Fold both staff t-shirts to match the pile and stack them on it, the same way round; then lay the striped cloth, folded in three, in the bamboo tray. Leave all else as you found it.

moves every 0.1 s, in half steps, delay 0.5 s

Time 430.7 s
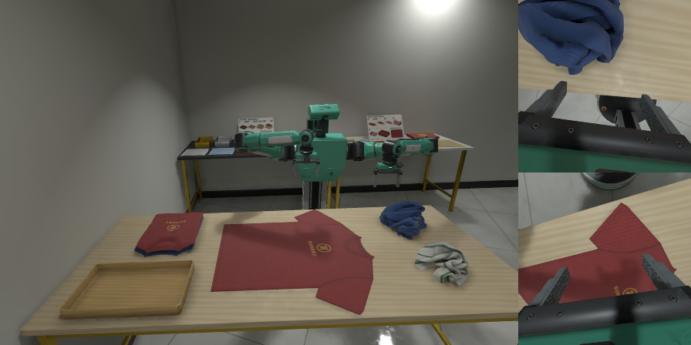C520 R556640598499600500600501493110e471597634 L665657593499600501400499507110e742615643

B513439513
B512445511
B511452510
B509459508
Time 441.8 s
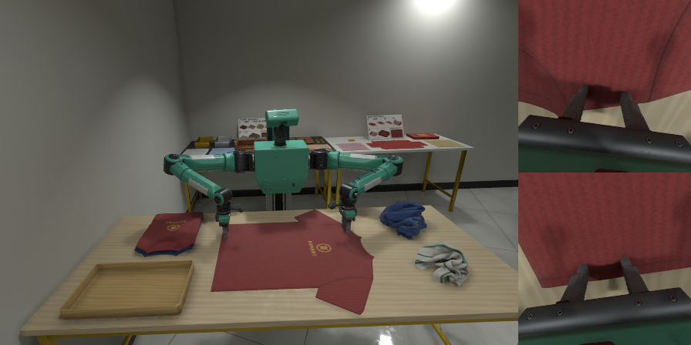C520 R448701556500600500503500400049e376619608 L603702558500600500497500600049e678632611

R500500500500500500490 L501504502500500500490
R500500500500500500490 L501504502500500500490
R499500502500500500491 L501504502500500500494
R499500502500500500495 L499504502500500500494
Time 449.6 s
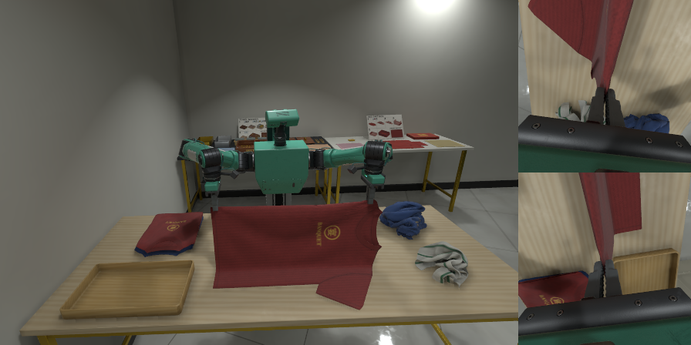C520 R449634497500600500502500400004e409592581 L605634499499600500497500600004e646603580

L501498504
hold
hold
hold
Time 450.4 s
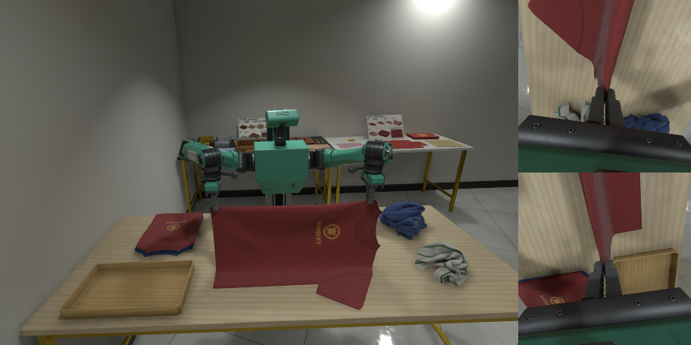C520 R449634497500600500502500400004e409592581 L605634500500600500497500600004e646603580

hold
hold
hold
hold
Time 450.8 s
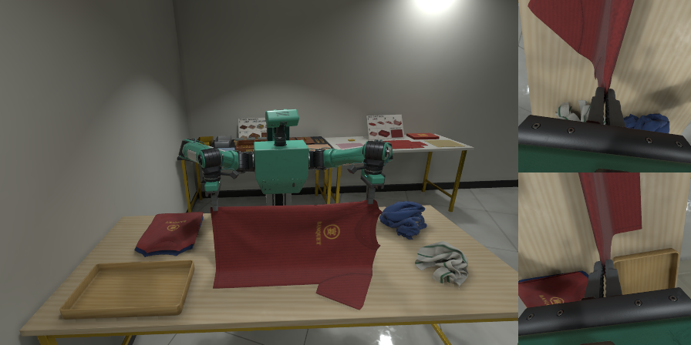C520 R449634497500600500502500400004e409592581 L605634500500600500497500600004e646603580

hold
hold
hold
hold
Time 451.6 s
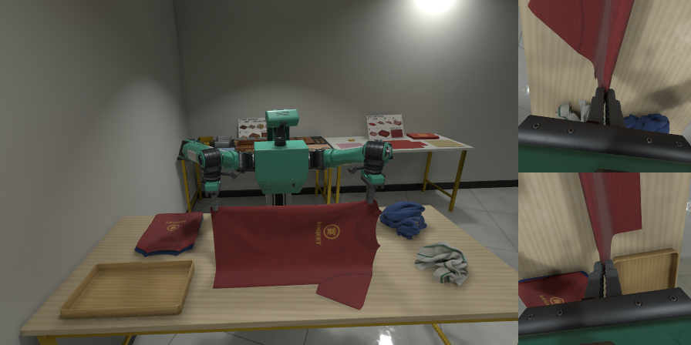C520 R449634497500600500502500400004e409592581 L606634500500600500497500600004e646603580

R499552527498500499500 L501554527498500499500
R500546531496500499500 L498548531496500499500
R500544537494500500500 L500544537494500498500
R499540541492500500500 L499540541492500500500e536518526
R499538543492500500500 L499540543492500500500e537516531
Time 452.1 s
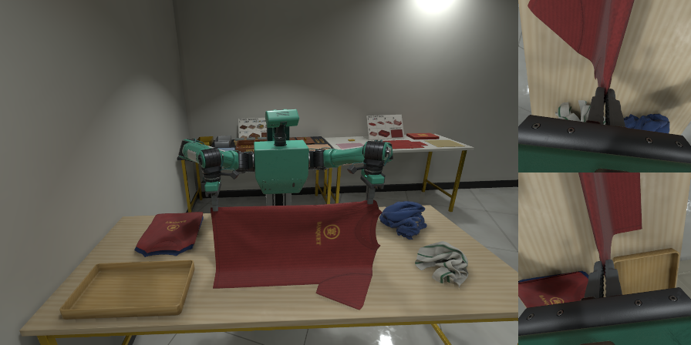C520 R449635498500600500502500400004e408592581 L605635500500600500497500600004e647603581

R499538543490500499500 L499540541492500500500e535518530
R499540541490500499500 L499540541492500500500
R499538541492500500500 L499538541492500500500
R499538541492500500500 L499540541492500500500
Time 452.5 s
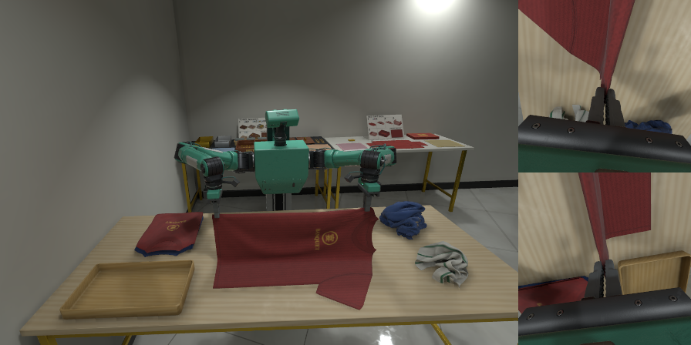C520 R449645503500600498502498400004e401597585 L605645505500600498497502600004e654609585

R499538541492500500500e474514526 L499540541491500502500
R499540541492500500500e474516526 L501540542492500500500
R499538541492500500500e474516526 L499540541492500500500
R497538541492500500500 L499540541492500500500
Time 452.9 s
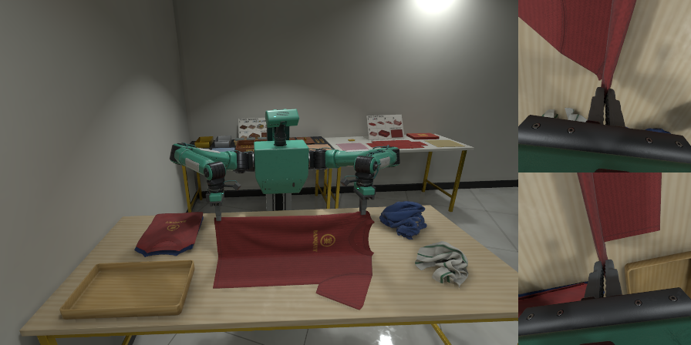C520 R449653511500600491502491400004e392600592 L605654514501600492497508600004e662613592

R497538541492500500500 L499540541492500500500
R499540543492500500500 L499540541492500500500
R499540543490500499500 L499540543492500500500
R499538541490500499500 L499538541492500500500
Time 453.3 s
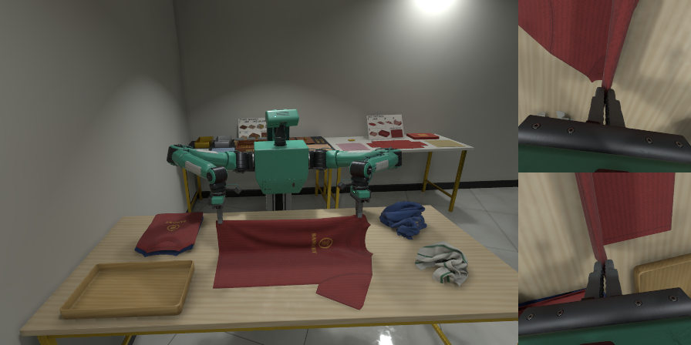C520 R449663520500599485502485401004e386603598 L605663523501599485497516599004e669617598

R499538541492500500500 L499538541490500499500
R499538541492500500500 L499540541492500500500
R497540541492500500500 L499540541492500500500
R497538541492500500500 L499540541492500500500e517510529
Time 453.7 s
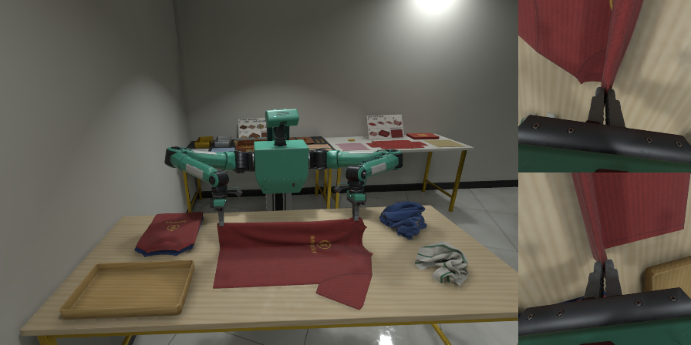C520 R449671529500598479503479402004e381608604 L605672531501598478497522598004e674621604

R497538541491500502500e486518523 L499538541492500500500
R499540541489500501500e485518525 L499538541492500500500
R499538541492500500500 L499540541492500500500
R501540544494500498500 L501538544492500500500
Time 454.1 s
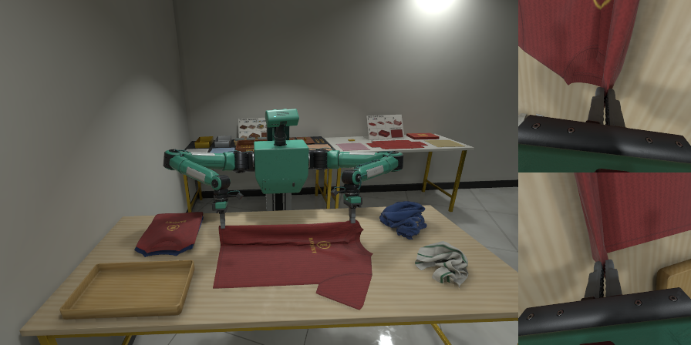C520 R448680537501596472502472404004e376613610 L604680539501596472497528596004e678626611

R498536545496500501500e483538526 L500536546
R498536547 L500536548
R498534545498502499500 L499534543
R500520529 L499522529
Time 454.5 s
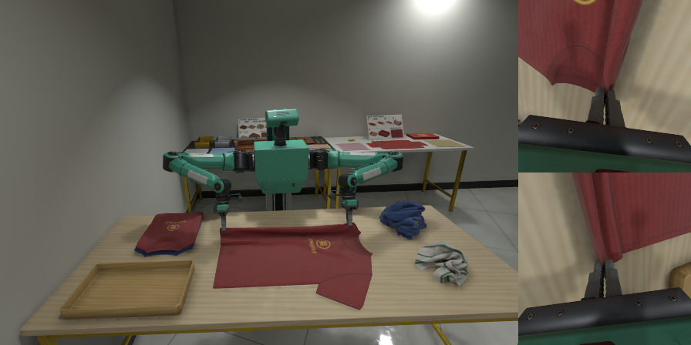C520 R448688545501594466503466406004e373618616 L604688548501594466497534594004e681628617

R499506512500500500500
hold
L501498502
hold
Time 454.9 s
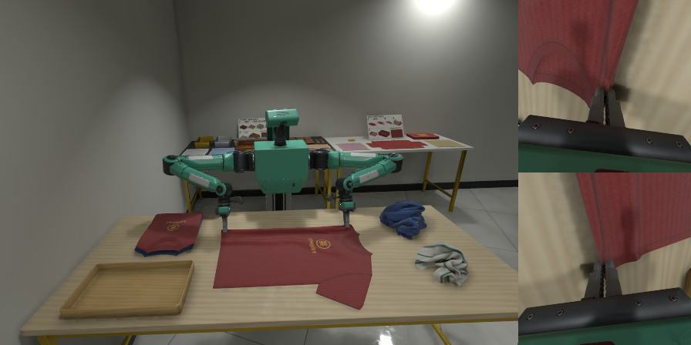C520 R448696554501593463503463407004e369625621 L604696557501593463497537593004e683632622

R499498502500500500520 L501498502498500501520
hold
L499498502500500500500
hold
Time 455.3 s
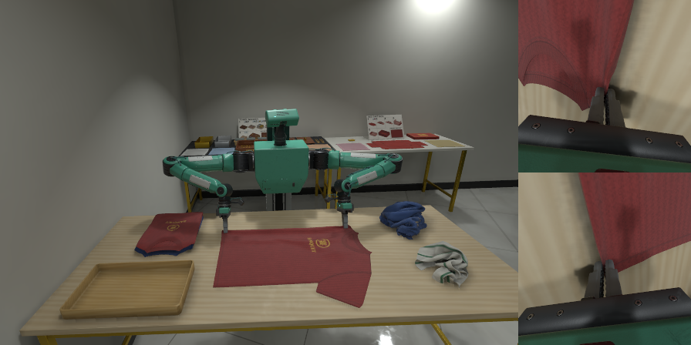C520 R448699558501593463502463407004e369627623 L604699560501593463497537593004e684633624

R501496504 L499498502
R500492516 L500492515
R500484529 L500486531
R499478535 L500478537
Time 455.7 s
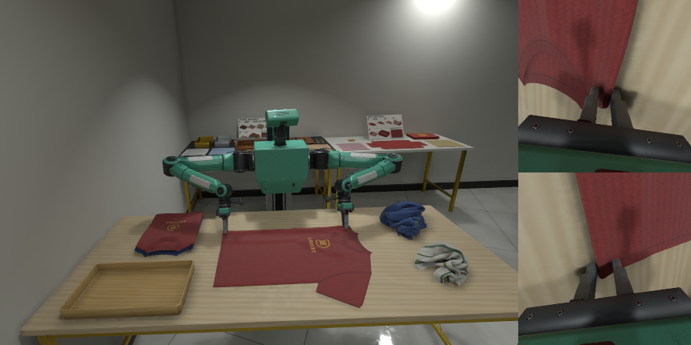C520 R448699558501593463502463407024e369627623 L604699560501593462497538593024e684633625

R499474533 L499474533
R500468523 L501468519
R499462510 L500466508
R499462502 L501476502
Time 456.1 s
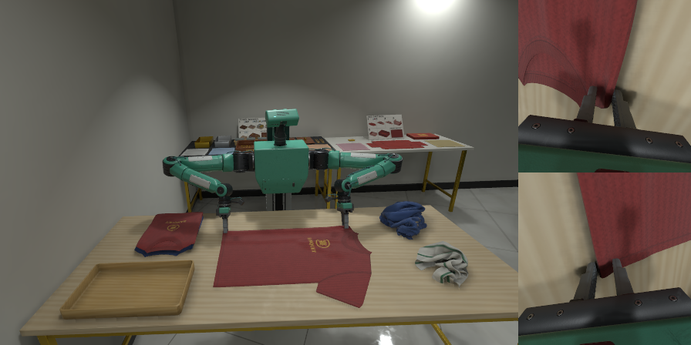C520 R448699558501593463502463407024e368627624 L604699561501593463497537593024e684633625

R500474500
R499490502
hold
hold
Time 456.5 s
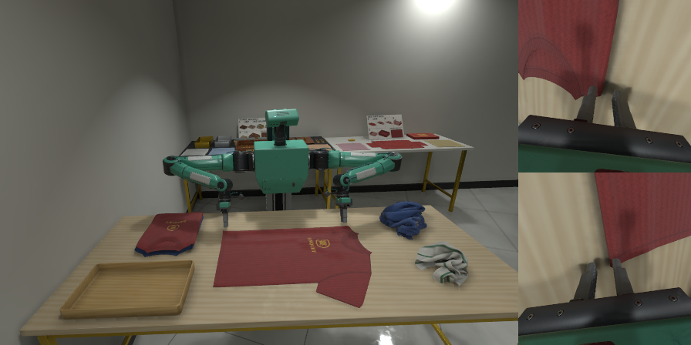C520 R448693565501593463502463407024e367628630 L604694567501593462497538593024e685632629

hold
R503476468500500500525 L498476468500500500525
R504454431e515464450 L499452434
R506448408e520452439 L499444411
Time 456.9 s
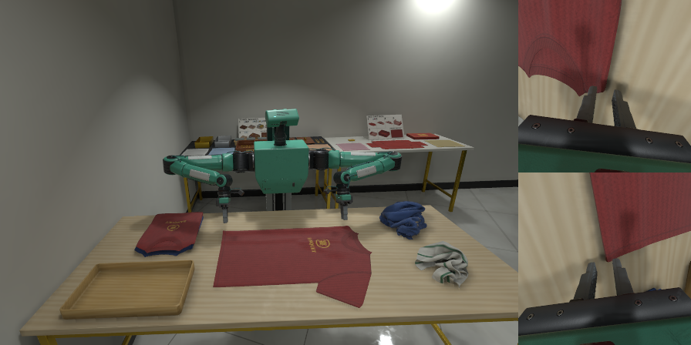C520 R448688565501593463502463407024e366627631 L604691567501593463497537593024e685632630

R504456410e526454441 L500452409502500501500
R504468410508500500500e531460432 L500466409508500500500e473474437
R504482410516500500500e540466422 L502482409515500500500e466476427
R503496405519500499500e546470415 L501496405519500499500e458484425
R503504405518500501500e549476418 L501506405520500501500e455490422
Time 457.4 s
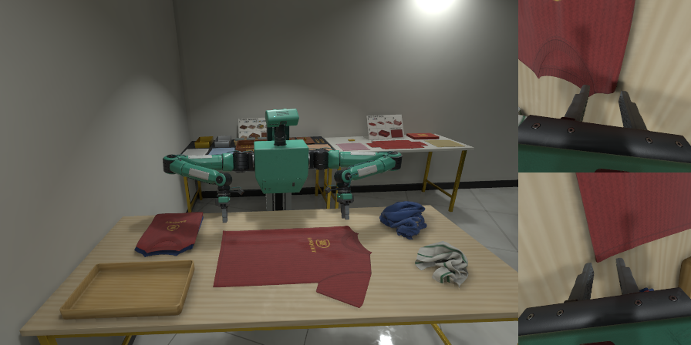C520 R448685561501593463502463407034e368624626 L604687563501593462497538593045e684630626

R502508407520500501500e556482416 L503508405520500501500
R503508405520500501500e563488413 L503506405520500501500
R503508405519500499500e566494416 L503506405519500499500
R503506405519500499500 L501506405519500499500
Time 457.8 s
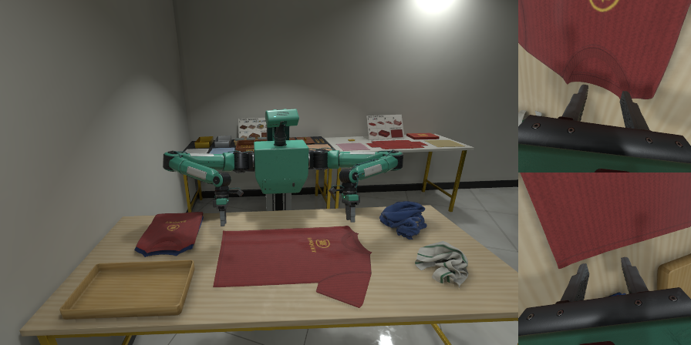C520 R449678541501594467502467406049e375616612 L604680544501594467497533594049e679625613

R502506407520500501500 L500506407519500499500
R503506414518500501500 L501504413518500501500
R502504445510500501500 L502502445512500501500
R499500481
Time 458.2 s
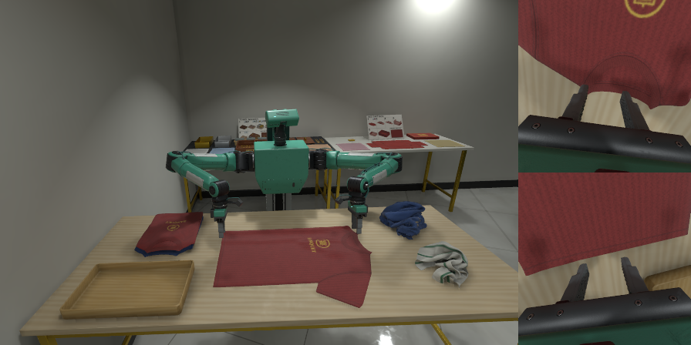C520 R449679519500599484502484401049e386611595 L604681521500599484497516599049e669623597

L501494504
R498492506498500499500
R499498502
hold
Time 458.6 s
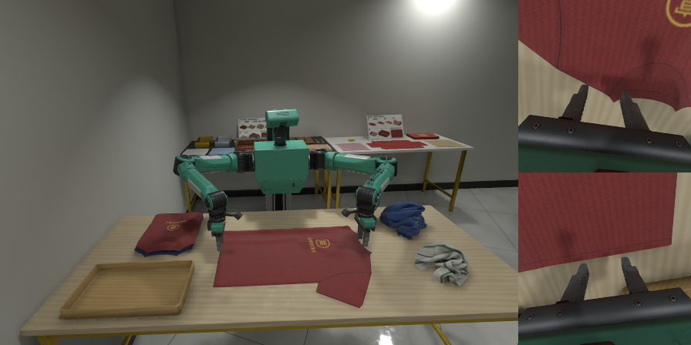C520 R450681499500600499503499400049e401612579 L605683501500600499498501600049e654624581

hold
R501514498 L501512498
R502528494 L501526496e489508489
R503540490 L500538492
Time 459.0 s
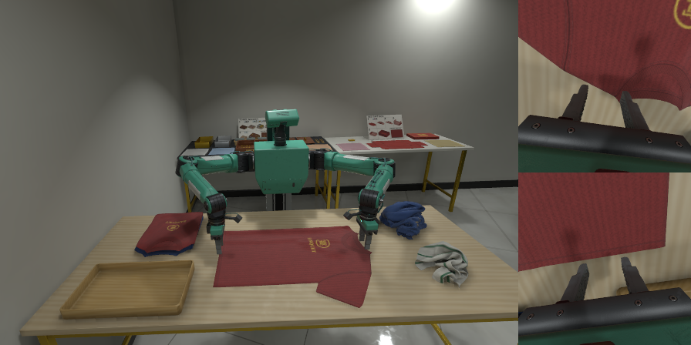C520 R450681497500600500503500400049e403613577 L605683499500600501498499600049e652624579

R503540490 L500534492498500499500
R502538492 L500534494
R502536494499500502500 L499534496
R502536494 L499536498
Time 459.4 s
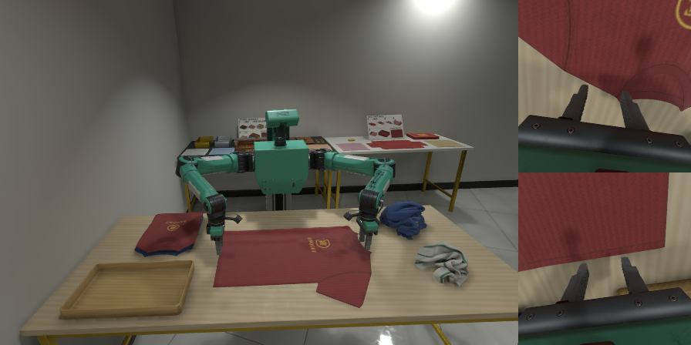C520 R450682496500600500503500400049e403614576 L605684499500600500497500600049e652625579

R503540497e514518487 L501536498
R501540498e511516490 L500534500
R500536500e508516494 L499532502
R499520502 L499520502
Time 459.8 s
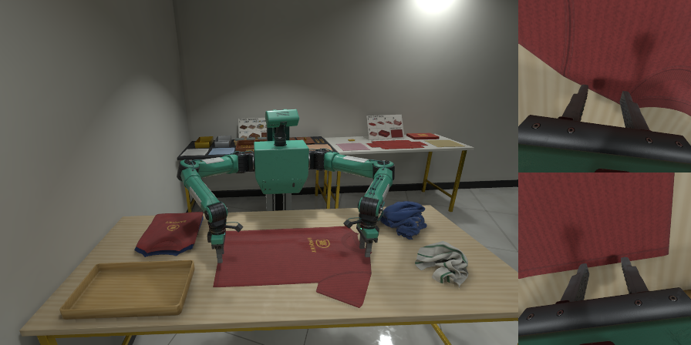C520 R450690494500600500503500400049e405618574 L605691497500600500497500600049e651628578

hold
hold
R499502502
hold
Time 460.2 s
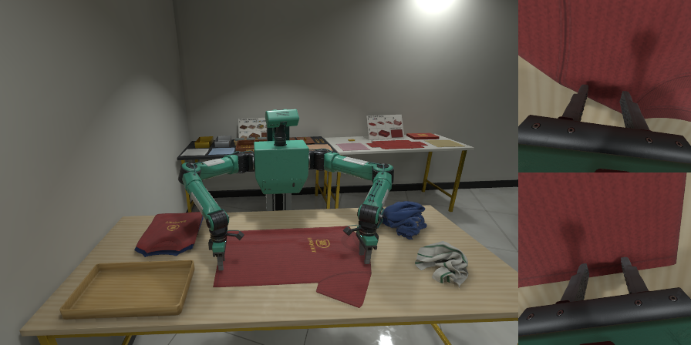C520 R451698493499600500503500400049e407621572 L605699496500600500497500600049e650631577

R499504502 L499502502
L499506502
hold
R499506502
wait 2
R499504502500500500490 L499504502500500500490
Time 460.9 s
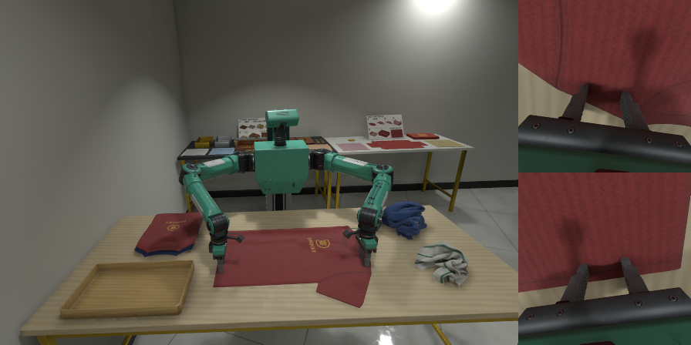C520 R451702493499600500503500400049e407622572 L605703496500600500497500600049e650633577

R499504502500500500490 L499504502500500500490
R499506502500500500490 L499504502500500500490
R499506502500500500490 L501504502500500500490
R499504502500500500490 L502504501498500499490
R499506502500500500490 L502504501498500499490
R499506502500500500490 L502504501501500498490
R499504502500500500490 L500504500501500498490
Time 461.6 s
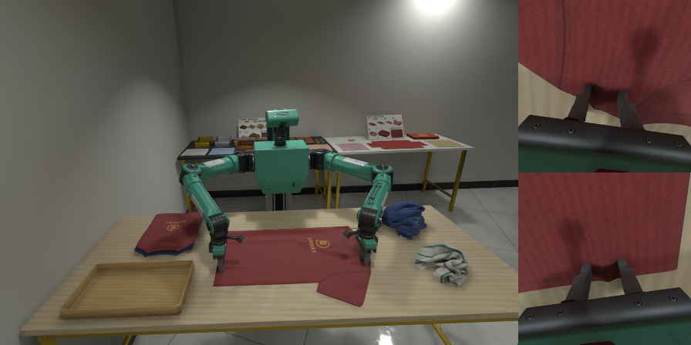C520 R451702493500600500503500400040e407622572 L605703496500600500497500600040e650633576

R499506502500500500490 L500504500500500500490
R499506502500500500494 L501504502500500500494
R499506502500500500494 L501504502500500500495
hold
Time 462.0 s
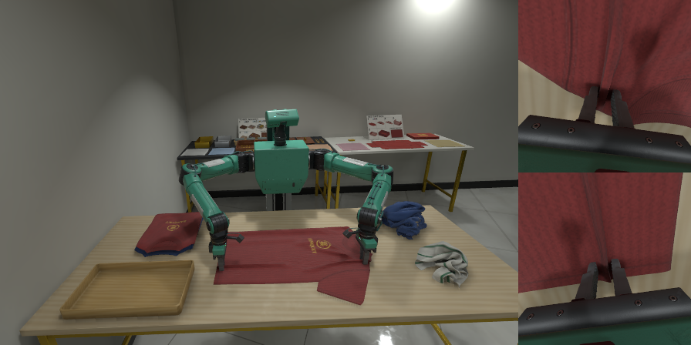C520 R451702493500600500503500400021e407622572 L605703496500600500498500600021e650633577

hold
hold
R499506504500500500490
hold
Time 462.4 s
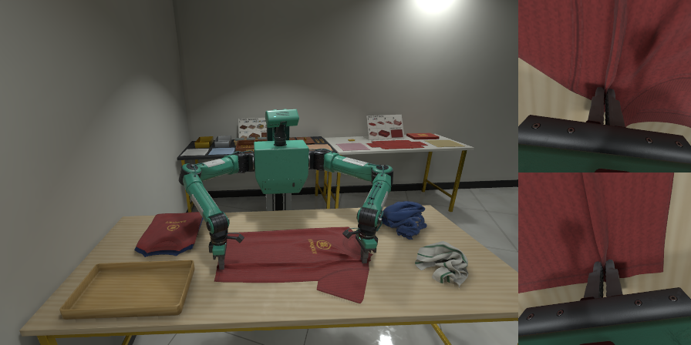C520 R451702493500600500503500400005e407622572 L605703496500600500498500600004e650633576

hold
hold
hold
hold
hold
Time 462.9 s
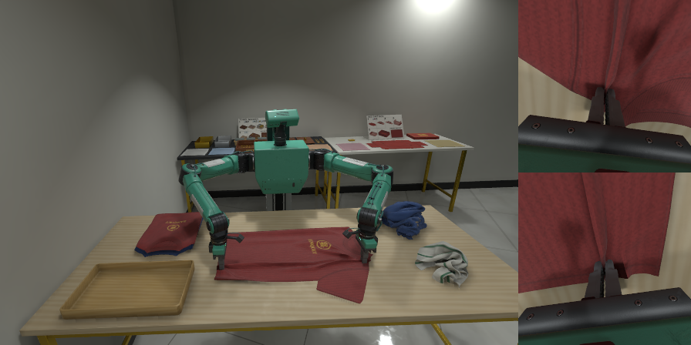C520 R451702493500600499503499400004e407622572 L605703496500600500498500600004e650633576

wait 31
R497480518 L502480517
R497456534 L501456533e519474515
R496436545 L503436544
R498432547 L502432546
R498436545 L500438546
R498440545 L500442546
R498444547e481470526 L500444548
R499444551 L501444552
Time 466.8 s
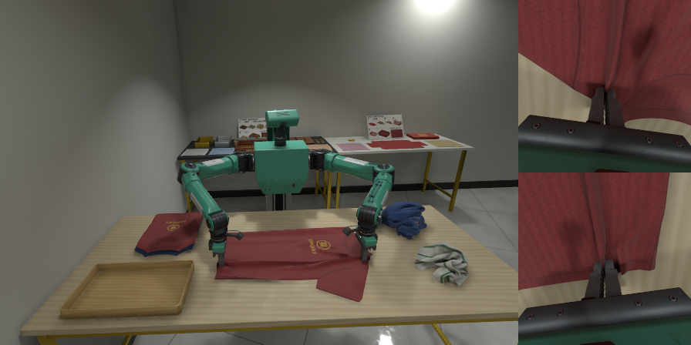C520 R451700494500600500503500400004e404620574 L605701498500600500498500600004e652631578

R498446555 L499446556
R499446556 L499448556e520478526
R498448553 L500448554
R498448553502500501500 L500448554
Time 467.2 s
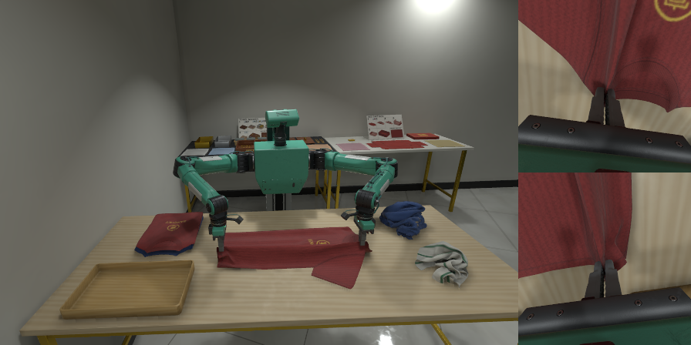C520 R450685505500600499502499400004e398614581 L605686508500600500498500600004e658625584

R500448554 L498450555
R499448556 L499448556
R499448556 L499448556
R498448555 L500448554
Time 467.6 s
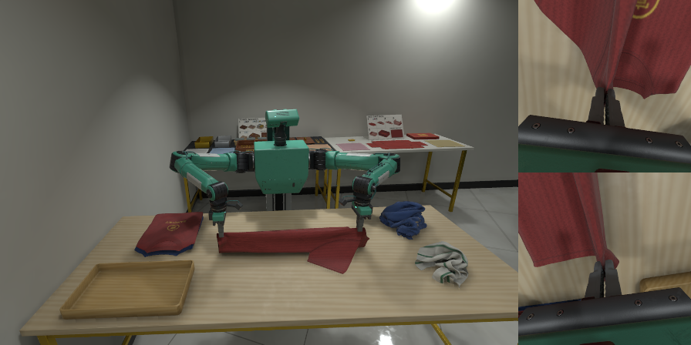C520 R450675514500600499502499400004e392608588 L605676517500600500498500600004e664621591

R498448553e486482529 L499448556e512480526
R498448553 L500448554
R500446554 L499448556
R498448555 L500450554
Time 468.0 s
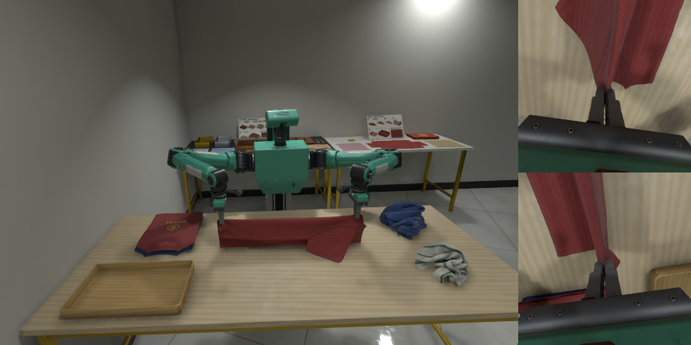C520 R450663526500600500502500400004e387606596 L604664529500600500498500600004e668617597

R498448555 L498450553
R499452551 L499452551
R499468533 L499468535
hold
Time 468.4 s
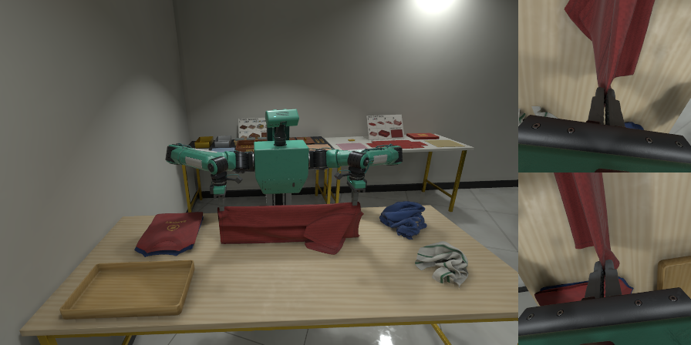C520 R449653537500600499502499400004e383603603 L604654540500600499498501600004e671614603

hold
R500500500
hold
L501496504
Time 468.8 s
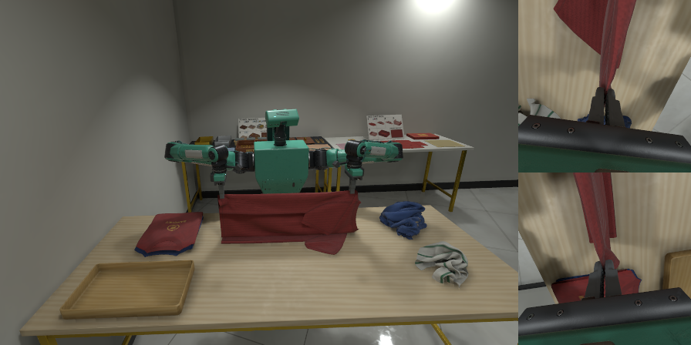C520 R449644546500600500502500400004e380601609 L604645550500600500498500600004e674611608

hold
hold
hold
hold
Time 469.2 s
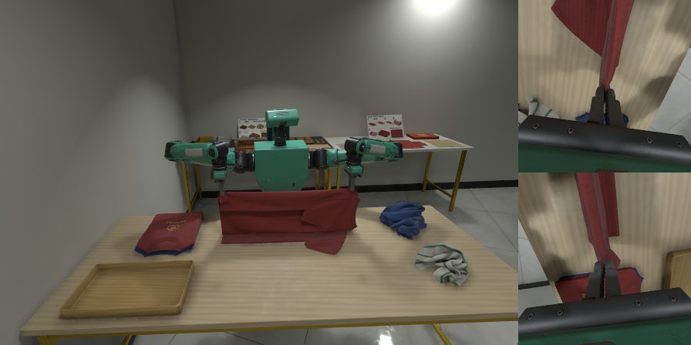C520 R449641549500600500502500400004e380601610 L604642552500600500498500600004e674611609

hold
hold
hold
hold
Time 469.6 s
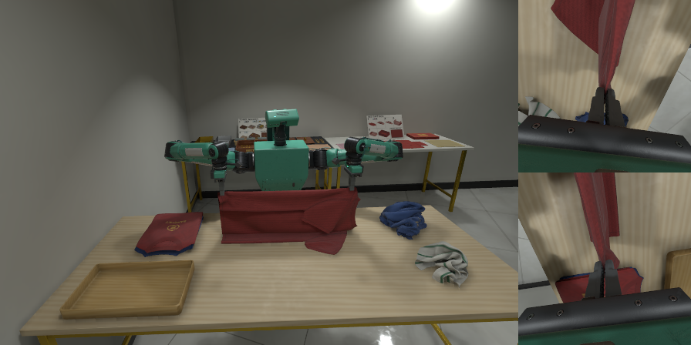C520 R449641549500600500502500400004e380601610 L604642553500600500498500600004e674611609

hold
hold
hold
hold
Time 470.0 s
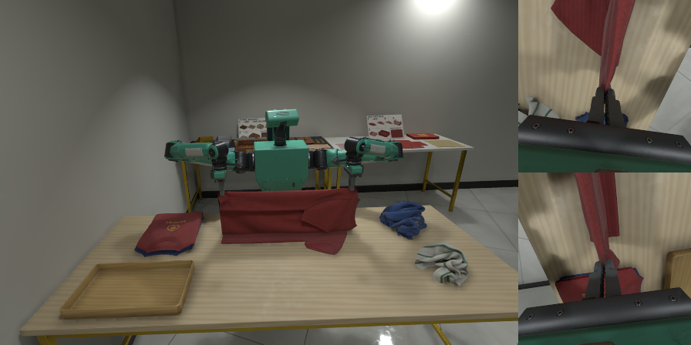C520 R449641549500600500502500400004e380601610 L604642552500600500498500600004e674611609

hold
hold
hold
hold
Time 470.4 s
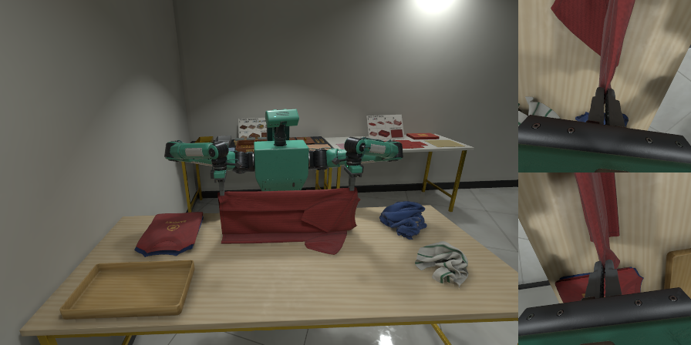C520 R449641549500600500502500400004e380601610 L604642552500600500498500600004e674611609

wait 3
R500518485 L500518485
R500536469e510502480 L500536469e492506483
R501546459504500501500 L501546459504500499500
R501542459506500500500 L503542459506500500500
R500542461506500500500 L502542461506500500500
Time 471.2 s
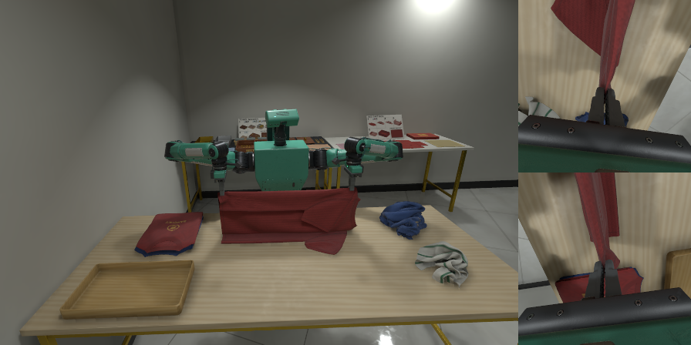C520 R449641549500600500502500400004e380601610 L604642552500600500498500600004e674611609

R500542461506500500500 L501540459504500499500
R502540461506500502500 L500540461504500499500
R501540459506500502500 L501540459506498500500
R501540459504500499500 L501540459506500500500
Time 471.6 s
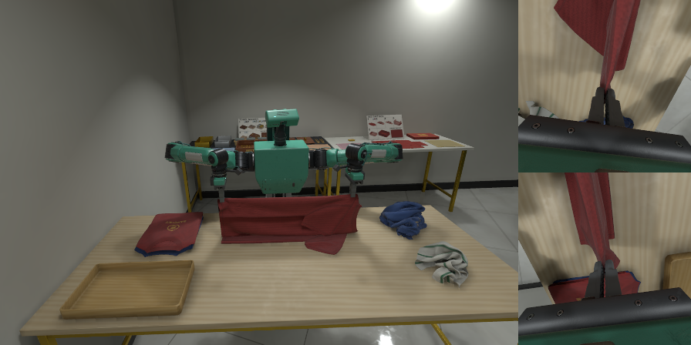C520 R449647544499600501502501400004e382602606 L604648547500600501498499600004e673612606

R501542459504500499500e526506464 L501540459506500502500e477508469
R501542459506500500500 L501540459506500502500
R500540461506500502500 L503540459506500500500
R500540461506500502500 L501542459506500500500
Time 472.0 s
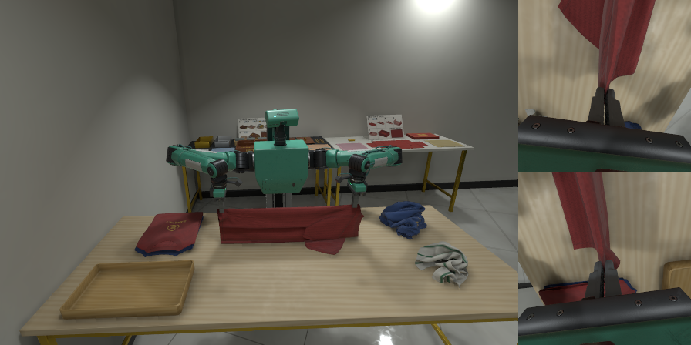C520 R449657534499600507502507400004e385604599 L604658537500600507498493600004e669615600

R501540459506500500500 L501540459504500499500
R501540459506500500500 L501540459504500499500
R501540459506500500500 L501540459506500500500
R503540459506500502500 L501540459506500500500
